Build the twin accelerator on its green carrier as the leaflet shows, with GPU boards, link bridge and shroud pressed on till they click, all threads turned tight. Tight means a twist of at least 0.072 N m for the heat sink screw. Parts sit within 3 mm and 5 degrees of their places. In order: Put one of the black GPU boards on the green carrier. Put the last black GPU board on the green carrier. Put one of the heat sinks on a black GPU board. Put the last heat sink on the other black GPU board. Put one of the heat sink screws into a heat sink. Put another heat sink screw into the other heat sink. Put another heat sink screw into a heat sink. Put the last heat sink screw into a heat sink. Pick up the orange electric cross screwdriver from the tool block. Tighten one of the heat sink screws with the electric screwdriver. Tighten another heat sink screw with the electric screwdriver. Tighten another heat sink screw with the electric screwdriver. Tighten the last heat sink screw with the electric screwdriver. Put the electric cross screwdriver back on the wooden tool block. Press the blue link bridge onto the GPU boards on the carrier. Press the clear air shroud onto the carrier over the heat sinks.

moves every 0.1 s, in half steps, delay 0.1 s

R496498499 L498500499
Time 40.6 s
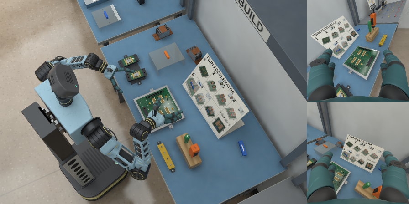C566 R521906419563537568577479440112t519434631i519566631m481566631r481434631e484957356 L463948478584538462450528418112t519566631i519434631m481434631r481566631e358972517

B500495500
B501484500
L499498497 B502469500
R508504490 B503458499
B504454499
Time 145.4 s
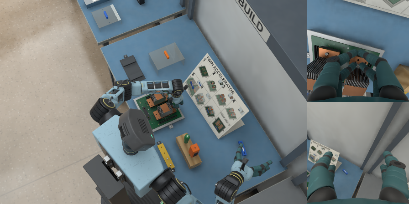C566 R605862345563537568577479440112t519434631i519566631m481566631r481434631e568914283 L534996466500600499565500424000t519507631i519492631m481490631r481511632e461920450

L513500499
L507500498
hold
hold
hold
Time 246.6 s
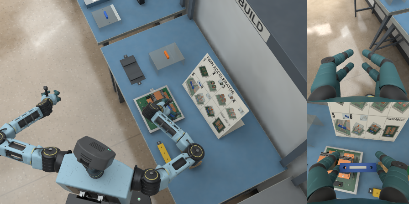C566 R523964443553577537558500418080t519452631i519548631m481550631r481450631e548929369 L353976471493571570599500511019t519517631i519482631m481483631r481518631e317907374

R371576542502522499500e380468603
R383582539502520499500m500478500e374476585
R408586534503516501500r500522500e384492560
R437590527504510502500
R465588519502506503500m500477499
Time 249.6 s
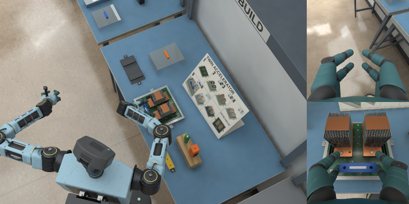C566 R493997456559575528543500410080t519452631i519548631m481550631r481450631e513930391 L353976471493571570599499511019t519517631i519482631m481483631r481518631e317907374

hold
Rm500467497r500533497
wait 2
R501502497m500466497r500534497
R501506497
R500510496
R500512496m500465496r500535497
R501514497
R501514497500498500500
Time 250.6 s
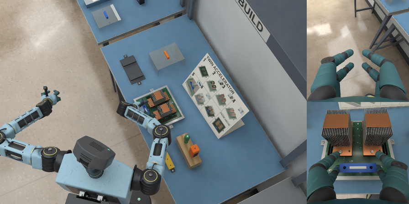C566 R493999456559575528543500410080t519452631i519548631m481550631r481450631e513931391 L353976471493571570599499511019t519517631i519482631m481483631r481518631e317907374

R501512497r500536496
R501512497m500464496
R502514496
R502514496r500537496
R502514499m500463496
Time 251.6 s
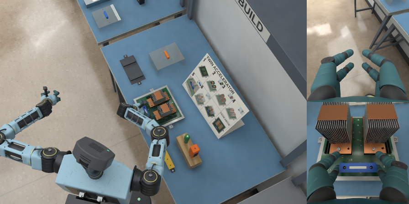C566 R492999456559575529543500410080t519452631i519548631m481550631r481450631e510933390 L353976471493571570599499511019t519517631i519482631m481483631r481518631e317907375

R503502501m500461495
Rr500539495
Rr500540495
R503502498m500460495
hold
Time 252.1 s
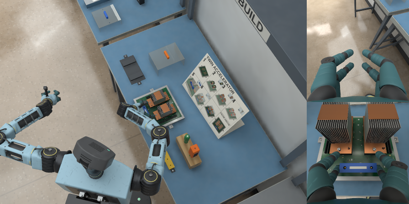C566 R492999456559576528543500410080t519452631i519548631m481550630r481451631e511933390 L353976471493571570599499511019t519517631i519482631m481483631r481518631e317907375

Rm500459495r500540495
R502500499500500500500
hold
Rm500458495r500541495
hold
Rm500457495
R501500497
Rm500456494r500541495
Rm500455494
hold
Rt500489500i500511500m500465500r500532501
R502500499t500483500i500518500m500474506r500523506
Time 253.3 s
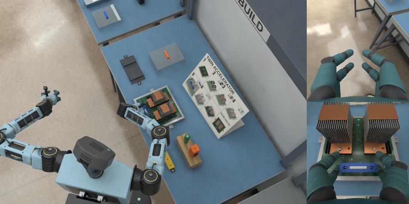C566 R492999456559576528543500410084t519449631i519550631m481550631r481451632e511932390 L353976471493571570599499511019t519517631i519482631m481483631r481518631e317907374

Rm500478507r500520507
Rt500492500m500481507r500517506
Rm500483505r500514504
Rm500486503r500510503
Rm500488502r500507501
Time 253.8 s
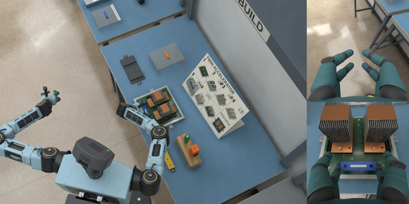C566 R491999456559576528544500410112t519434631i519566631m481553637r481450637e511932390 L352976471493571570599499511019t519517631i519482631m481483631r481518631e317907374

Rm500490502r500504501
Rm500493501r500501500
Rm500495500r500498499
Rm500497500r500496498
Rm500500499r500494497
Rm500502499r500493497
Rm500503499r500491497
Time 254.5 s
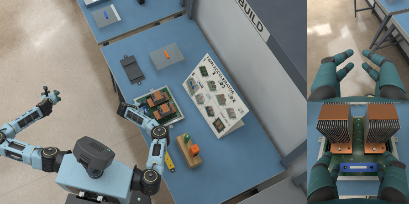C566 R492999456559576528543499410112t519434631i519566631m481556635r481444635e511932390 L353976471493571570599499511019t519517631i519482631m481483631r481518631e317907375

Rm500504498r500492497
Rm500505498r500494498
Rm500507497
Rm500506498
Rm500505498
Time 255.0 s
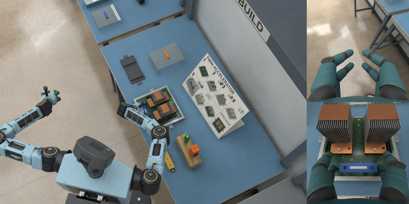C566 R492999456559576528543500410112t519434631i519566631m481563632r481435632e511932390 L353976471493571570599499511019t519517631i519482631m481483631r481518631e317907374

Rm500503499
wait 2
R501486497 L502498499500506500500t500507500i500494500m500493500r500506500
R502470496 L504498502498514501500
R504446495500498500500 L504498507498526501500
R509424488502492499500 L506498510497538499500i500497500
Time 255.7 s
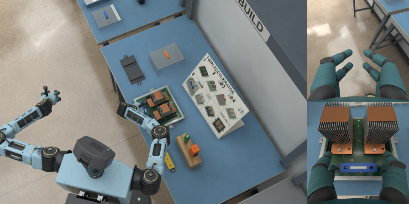C566 R492999456559576528543500410112t519434631i519566631m481566631r481434632e511932391 L353976472495571570600499508028t519522631i519479631m481478631r481522631e317907374

R520402476501480497500 L506498513497546499500
R533388458502466496500 L507496515497550499500
R547382443503454493500 L508494516497552502500
R555384433503446493500 L508494516497552502500
R556390430503446493500 L508494516498554501500
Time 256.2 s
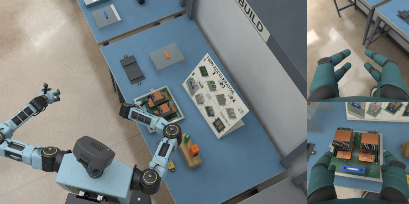C566 R496981451554574540558501419112t519434631i519566631m481566631r481434632e528921388 L354977475516573566597499477032t519524631i519476631m481476631r481524631e317906373

R550400433504450495500 L508494516498554501500
R540422447504460495500 L509494518498554501500
R529444463502472496500 L510494520499554503500
R518468479501484497500 L512496519499554503500
L512496519499552503500
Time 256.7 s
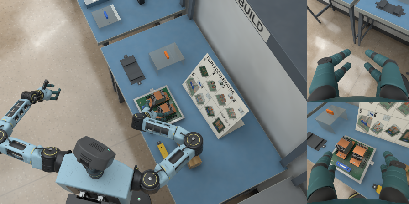C566 R506962439540571559583501444112t519434631i519566631m481566631r481434632e551909372 L356976479540575552580500440033t519524631i519476631m481476631r481524631e319910380

L509496515498546501500
R502498496 L509496511498536501500
L507496503500522500500
hold
L502498496501504502500
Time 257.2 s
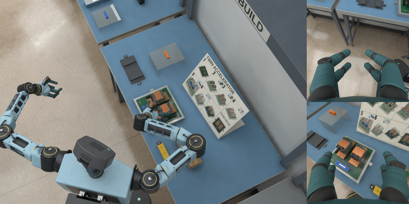C566 R506961439539570559584500445112t519434631i519566631m481566631r481434632e552909371 L358976482551576539561500421033t519524631i519476631m481476631r481524631e322914386

L501498497
hold
hold
B500501499
B500504496
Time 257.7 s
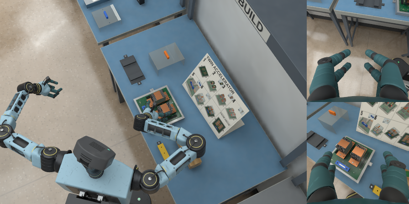C566 R506961439539570559584500445112t519434631i519566631m481566631r481434632e552909371 L358976481552576539560500420033t519524631i519476631m481476631r481524631e322914386

B500508491
B500513485
B501517480
B501522476
B501526471
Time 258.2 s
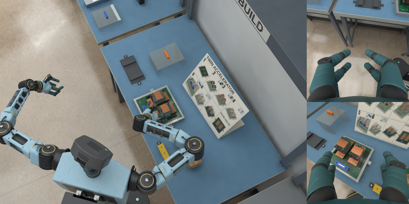C566 R506961437542570557581500441112t519434631i519566631m481566631r481434632e547909366 L360976487553576536556500417033t519524631i519476631m481476631r481524631e319914395

B501530466
B502534462
B502538458
B503541453
R499500499 B503545449
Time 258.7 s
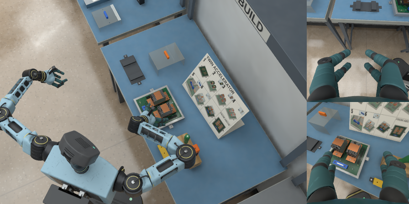C566 R505961432548570552573500432112t519434631i519566631m481566631r481434632e537909358 L365976499557576529545500411033t519524631i519476631m481476631r481524631e314914412

B503548446
B503551443
B504554439
B505557436
B505559433
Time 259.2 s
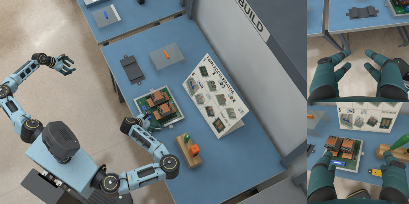C566 R500961424559570539555500417112t519434631i519566631m481566631r481434632e512909343 L380976521563576515524500403033t519524631i519476631m481476631r481524631e310914451

B505561431
B505563429
B505564427
B506565426
B506567425
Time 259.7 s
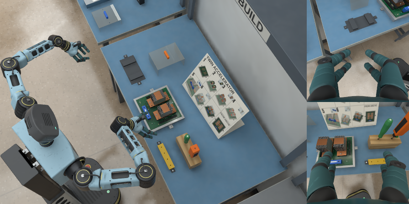C566 R492961416567570523532500405112t519434631i519566631m481566631r481434632e483909334 L402976541564576498497500400033t519524631i519476631m481476631r481524631e316914493

B506568424
B506568423
B506568423
B506567423
B506567424
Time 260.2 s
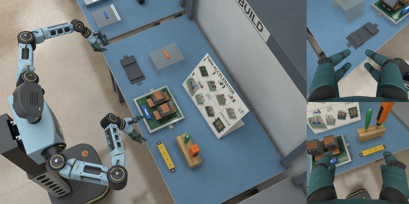C566 R483961411571570503504500400112t519434631i519566631m481566631r481434632e451909335 L431976556561576480469500405033t519524631i519476631m481476631r481524631e335914533

B506566425
B505566426
B505564428
B505562429
B505560431
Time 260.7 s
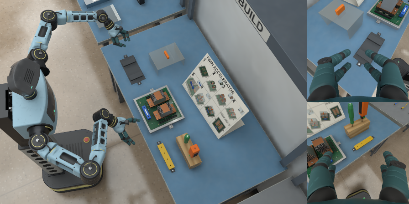C566 R473961408569570485479500402112t519434631i519566631m481566631r481434632e426909341 L459976562555576466447500415033t519524631i519476631m481476631r481524631e357914560

B505559434
B505556437
B504553440
B503550443
B503548447
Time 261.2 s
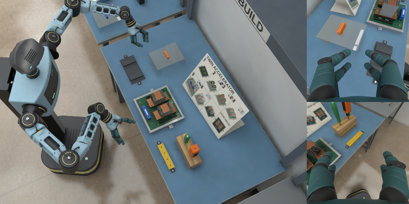C566 R463961408563571468454500411112t519434631i519566631m481566631r481434632e398909357 L489976560544576453427500432033t519524631i519476631m481476631r481524631e393914587

B503544450
B502540454
B502537459
B502533463
B502529467
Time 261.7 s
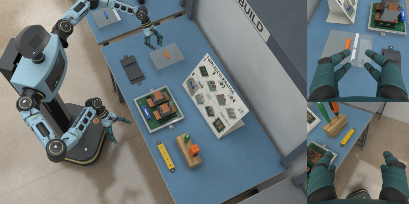C566 R456961409557570457440500420112t519434631i519566631m481566631r481434632e384909369 L508976555535576446416500446033t519524631i519476631m481476631r481524631e417914597

B501525472
B500521477
B500516482
B501511487
B501507492
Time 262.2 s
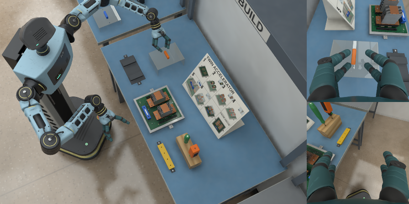C566 R452961411553570453433500426112t519434631i519566631m481566631r481434632e378909376 L517976551530576443412500453033t519524631i519476631m481476631r481524631e428914601

hold
hold
hold
hold
hold
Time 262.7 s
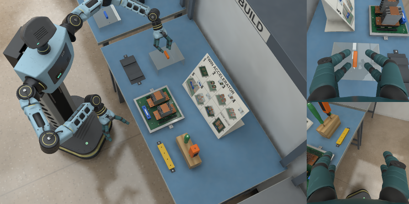C566 R452961410552571452432500427112t519434631i519566631m481566631r481434632e377909377 L518976550530576443411500454033t519524631i519476631m481476631r481524631e430914601

hold
hold
hold
hold
L505502493500502500500
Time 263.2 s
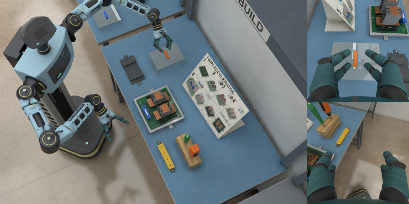C566 R452961411552571452432500427112t519434631i519566631m481566631r481434632e378909377 L518976550530576443411500454033t519524631i519476631m481476631r481524631e430914601

L512508487
L523514477500504500500
L526516475500504500500
L518512479
L509506486502502499500
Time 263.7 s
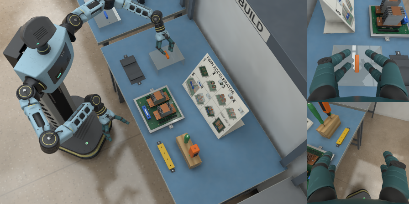C566 R452961411552571452432500427112t519434631i519566631m481566631r481434632e378909377 L523979546528576442410500457033t519524631i519476631m481476631r481524631e435918596

L500500494
hold
hold
hold
hold
L497512500t500498500i500504499m500504499r500496499
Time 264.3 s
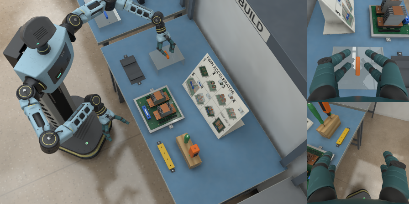C566 R452961411552570452432500427112t519434631i519566631m481566631r481434632e378909377 L523979546528577442410500457033t519524631i519476631m481476631r481524631e435918596

L497526500t500493498i500512497m500512497r500488497
L497544500t500497500i500505499m500505499r500495499
L496550498t500492498i500512497m500512497r500488497
L496538498t500502501i500495501m500495501r500505501
L496520498500500500500t500503501i500494502m500494502
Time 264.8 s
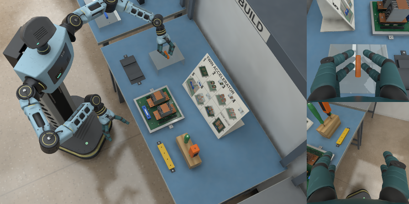C566 R452961411552571452432500427112t519434631i519566631m481566631r481434632e378909377 L523986546528577442410500457016t519518630i519486629m481485629r481514629e436920594

L497506500r500509502
Lt500496500i500503501m500503501r500498501
Lt500490500i500504500m500504500r500494500
Lt500495500i500505500m500505500r500495500
Lt500496500i500505500m500505500r500495500
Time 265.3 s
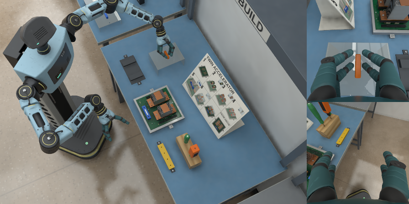C566 R452961411552570452432500427112t519434631i519566631m481566631r481434632e378909377 L523988546528577442410500457015t519514631i519483631m481483631r481516631e436922594

Lt500497500i500505500m500505500r500496500
Lt500497499i500504499m500504499r500497499
Lt500490496i500514494m500515494r500485494
Lt500485492i500523487m500524487r500475487
Lt500486493i500522488m500524487r500475487
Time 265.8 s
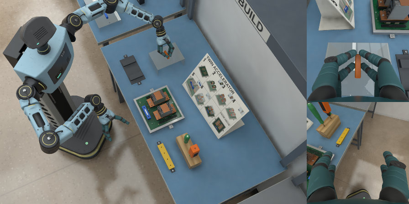C566 R452961411552570452432500427112t519434631i519566631m481566631r481434632e378909377 L523988546528577442410500457000t519507629i519493628m481488631r481513631e436922594

Lt500493497i500512494m500519490r500480490
Lt500501500i500501499m500510496r500490496
Lt500506502i500493502m500501499r500498499
Lm500502499
hold
Lt500495498i500507497m500512495r500487495
Lt500486493i500520489m500524487r500476487
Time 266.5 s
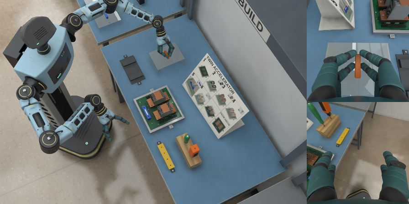C566 R452961411552570452432500427112t519434631i519566631m481566631r481434632e378909377 L523988546528577442410500457006t519511630i519489629m481487630r481514631e436922594

Lt500480489i500528482m500533479r500467479
Lt500487492i500520487m500529482r500471482
Lt500494497i500511494m500521489r500479489
Lt500501500i500501499m500512495r500488495
Lt500507503i500492503m500502499r500498499
Li500491503
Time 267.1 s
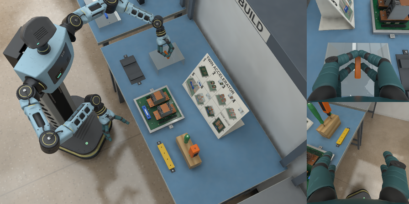C566 R452961411552570452432500427112t519434631i519566631m481566631r481434632e378909377 L523988546528577442410500457000t519509628i519494627m481487630r481513630e436922594

Lt500502501i500497501m500507498r500493498
Lt500489495i500514493m500521490r500479490
Lt500479488i500529481m500534479r500466479
Lt500479487i500530479m500537474r500463474
L497492497t500486492i500521486m500532480r500468480
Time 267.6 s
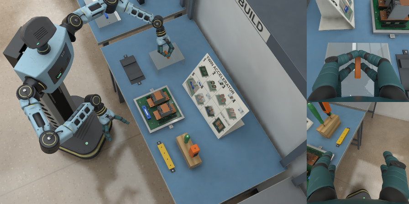C566 R452961411552571452432500427112t519434631i519566631m481566631r481434632e378909377 L523988546528577442410500457000t519506627i519496625m481488630r481512630e436922594

L496480495500498500500t500493496i500512493m500524487r500476487
L495460486500492500500t500499500i500503499m500515493r500485493
L492440467500478500500t500505503i500494503m500506498r500494498
L490422440500462500500t500508503i500490504m500502499r500498499
L485410413500446500500t500506502
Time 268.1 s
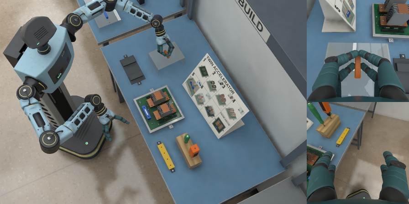C566 R452961411552570452432500427112t519434631i519566631m481566631r481434632e377909377 L523980542533577446415500448003t519511629i519492628m481487631r481513631e434918597

L482402391500434500500t500498498i500502498m500511495r500489495
L481398378498426501500t500486493i500519489m500524487r500476487
L483398371497422500500t500477486i500532477m500536475r500464475
L485406367499418498500t500478487i500531477m500540470r500460470
L485416362499416496500t500484490i500523483m500536475r500465475
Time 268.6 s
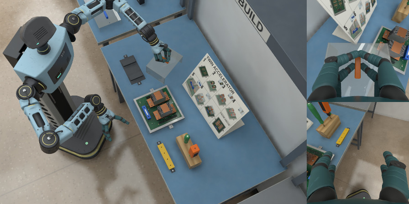C566 R452961411552570452432500427112t519434631i519566631m481566631r481434632e378909377 L520963521552578466445500416000t519506626i519496624m481488630r481512630e437914595

L484432354499414496500t500490495i500515491m500528483r500472483e595510353
L483452347499412496500t500496499i500507497m500520490r500480490e592508316
L482476343500414497500t500502501i500498501m500512495r500489495
L481498341502418499500t500508503i500489504m500502499r500498499
L478518344500422500500t500508503i500489504m500502499r500498499
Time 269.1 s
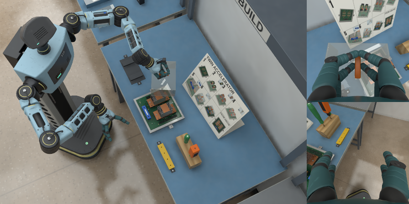C566 R452961410552571452432500427112t519434631i519566631m481566631r481434632e378909377 L519952488564577505508500400000t519509628i519493626m481487630r481513630e456916556

L477536361500432500500t500504502i500494503m500504499r500495499e489488278
L479558397502448499500t500488495i500516492m500522489r500478489
L484574437502466499500t500475486i500534477m500537475r500463475
L491588471t500474483i500536471m500541467r500459467
L493592492t500483489i500525481m500537473r500463473
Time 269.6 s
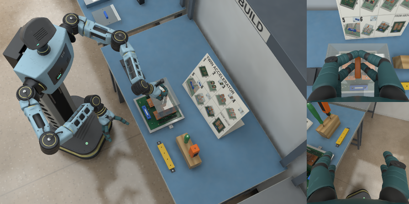C566 R452961410552571452432500427112t519434631i519566631m481566631r481434632e378909377 L516964467558576527542500409000t519506626i519497624m481488630r481512630e453917523

L497586503t500489494i500517489m500530481r500469481
L497572505t500495497i500509495m500523488r500477488
L497546505t500501501i500500499m500514494r500486494
Lt500507503i500491504m500504498r500495498
Lt500508503i500488504m500502499r500498499
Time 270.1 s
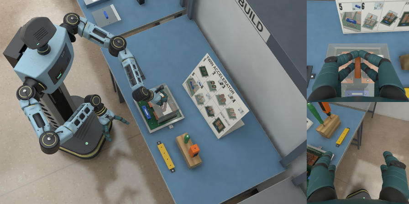C566 R452961410552571452432500427112t519434631i519566631m481566631r481434632e377909377 L516977467558577528543500410000t519509628i519494625m481487630r481513630e451923520

Lt500506502i500492503m500504498r500496498
L497498503t500490495i500513493m500522489r500479489
Lt500477487i500532479m500536476r500464476
Lt500473483i500536472m500542467r500458467
Lt500480487i500527478m500540468r500459468
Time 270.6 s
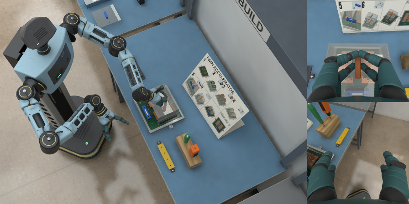C566 R452961410552571452432500427112t519434631i519566631m481566631r481434632e377909377 L516977467558577528543500410000t519506626i519497624m481488630r481512630e451923520

Lt500486492i500519486m500534477r500466477
Lt500492496i500512493m500527484r500473484
Lt500498499i500503498m500519490r500481490
Lt500504502i500495502m500510496r500490496
Lt500509504i500487505m500502499r500498499
Lr500498500
Lt500498500i500501500m500512495r500488495
Lt500482491i500524486m500530483r500470483
Lt500471481i500538470m500542467r500458466
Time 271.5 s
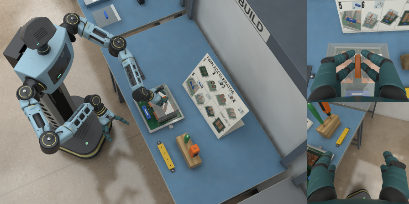C566 R452961410552571452432500427112t519434631i519566631m481566631r481434632e377909377 L516977467558577528543500410012t519514630i519487628m481487630r481513630e451923520

Lt500478485i500531475
Lt500486491i500521485m500535475r500465475
Lt500492495i500513492m500528483r500472483
Lt500498499i500504498m500520490r500480490
Lt500504501i500496502m500511495r500489495
Lt500509504i500487506m500501499r500498499
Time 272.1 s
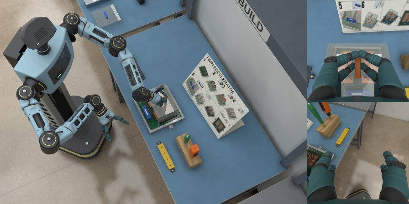C566 R452961410552571452432500427112t519434631i519566631m481566631r481434632e377909377 L516977467558577528543500410000t519508626i519496623m481488630r481512630e451923520

Lr500498499
Lt500497499i500502499m500514494r500486494
Lt500481490i500525485m500531481r500469481
Lt500471482i500538470m500542467r500458467
Lt500479486i500530476
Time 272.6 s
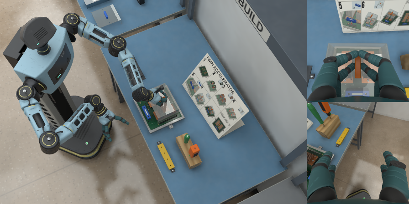C566 R452961410552571452432500427112t519434631i519566631m481566631r481434632e377909377 L516977467558577528543500410000t519506626i519497623m481488630r481512630e451923520

Lt500484490i500522483m500537473r500463473
Lt500490494i500515490m500530481r500470481
Lt500496498i500507496m500523488r500477488
Lt500502501i500498501m500514494r500486494
Lt500508504i500489505m500505499r500495499
Lt500509504i500487505m500502499r500498499
Lt500503502i500494503m500506498r500494498
Lt500486493i500517490m500525486r500475486
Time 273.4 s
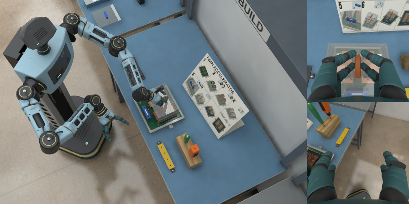C566 R452961410552571452432500427112t519434631i519566631m481566631r481434632e377909377 L516977467558577528543500410012t519515630i519487628m481487631r481513631e451923520

Lt500473484i500535475m500539471r500461471
Lt500474483i500535472m500542466r500458466
Lt500484490i500523484m500537473r500463473
Lt500490494i500515491m500530481r500470481
Lt500496498i500507497m500523488r500477488
Lt500502501i500499501m500514494r500486494
Lt500508504i500490505m500504499r500495499
Lt500509504i500487505m500502499r500498499
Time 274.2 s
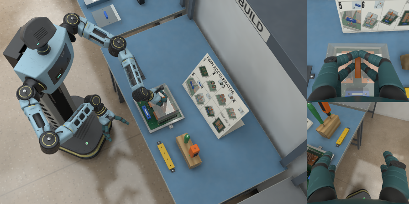C566 R452961410552571452432500427112t519434631i519566631m481566631r481434632e377909377 L516977467558577528543500410000t519508626i519496624m481488630r481512630e451923520

Lt500503502i500494503m500506498r500494498
Lt500486493i500517490m500525486r500475486
Lt500473484i500535475m500539472r500461471
Lt500474483i500535472m500542466r500458466
Lt500483489i500525481m500538471r500462471
